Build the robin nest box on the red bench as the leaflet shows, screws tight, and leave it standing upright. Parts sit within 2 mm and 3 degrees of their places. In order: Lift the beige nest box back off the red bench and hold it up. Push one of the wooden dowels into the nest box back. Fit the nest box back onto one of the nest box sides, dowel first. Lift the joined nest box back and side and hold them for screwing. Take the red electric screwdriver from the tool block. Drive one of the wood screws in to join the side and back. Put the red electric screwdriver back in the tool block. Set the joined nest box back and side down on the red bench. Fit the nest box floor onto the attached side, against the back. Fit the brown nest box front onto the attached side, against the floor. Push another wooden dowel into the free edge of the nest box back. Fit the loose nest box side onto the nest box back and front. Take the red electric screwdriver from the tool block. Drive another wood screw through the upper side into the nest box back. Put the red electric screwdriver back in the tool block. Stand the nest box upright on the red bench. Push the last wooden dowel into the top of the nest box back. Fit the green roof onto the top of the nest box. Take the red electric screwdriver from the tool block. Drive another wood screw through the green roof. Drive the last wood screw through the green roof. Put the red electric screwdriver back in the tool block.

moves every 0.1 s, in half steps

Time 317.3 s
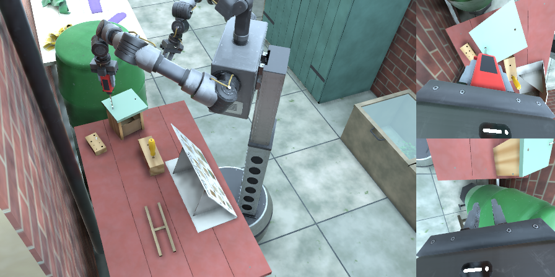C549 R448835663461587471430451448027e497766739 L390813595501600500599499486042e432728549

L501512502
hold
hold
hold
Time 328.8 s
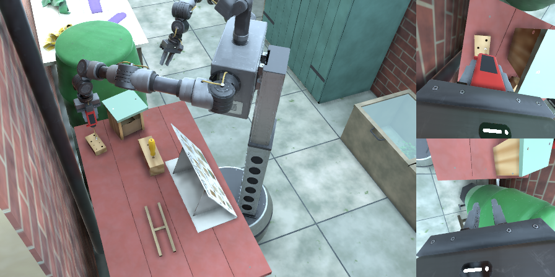C549 R448835663461587471430452448027e497766739 L367853578500600500589500546042e425767555

hold
hold
L500500500
hold
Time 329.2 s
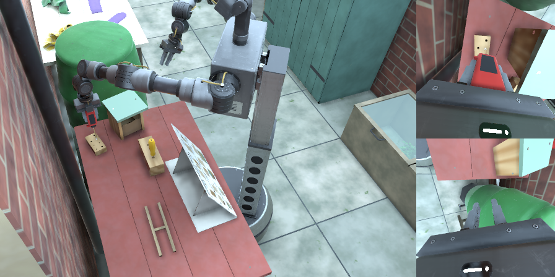C549 R448835663461588471430452448027e497766739 L367854578500600500589500546042e425767555

hold
hold
hold
hold
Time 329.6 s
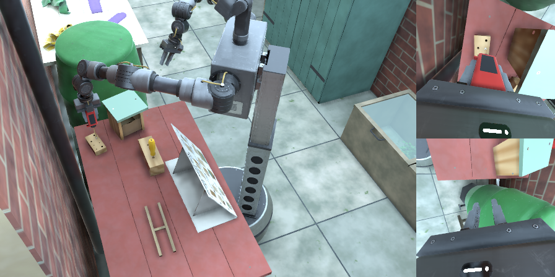C549 R448835663461587471430452448027e497766739 L367854578500600500589500546042e425767555

L500492500
L500480500
L500464500
L500454500
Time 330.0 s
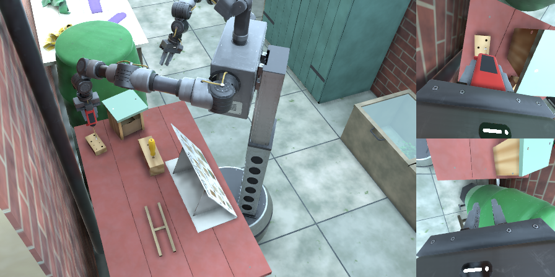C549 R447835663461588471430452448027e497766739 L367850578500600500589500546042e424764555

L502448499
L502450499
L502460499
L500474500
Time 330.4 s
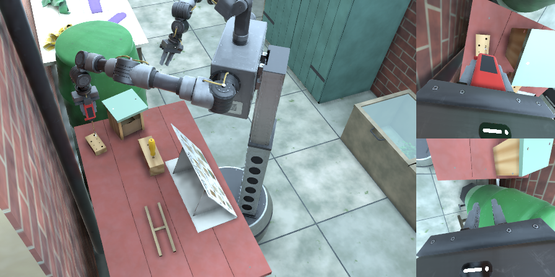C549 R448835663461587471430452448027e497766739 L367841578500600500589500545042e425758554

L500484500
hold
hold
hold
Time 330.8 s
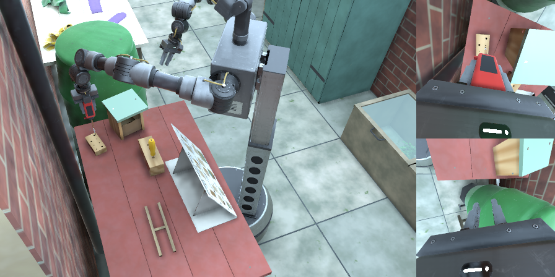C549 R448835663461588471430452448027e497766739 L367840578500600500589500545042e425757554

L505476502500496500500
L510450506500492500500
L515412510500488500500
L521386514500484500500
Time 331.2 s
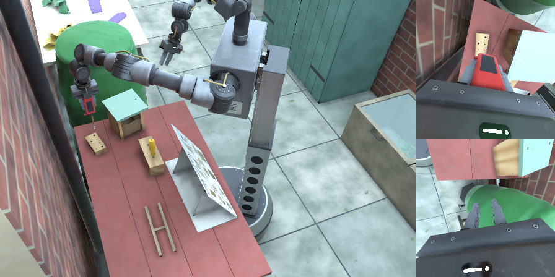C549 R447835663461588471430452448027e497766739 L368831579500600500587500550042e425751553

L524370514500480500500e523414508
L528368519500480500500e531406510
L539390526499480498500e534412504
L556416540499482498500e532422496
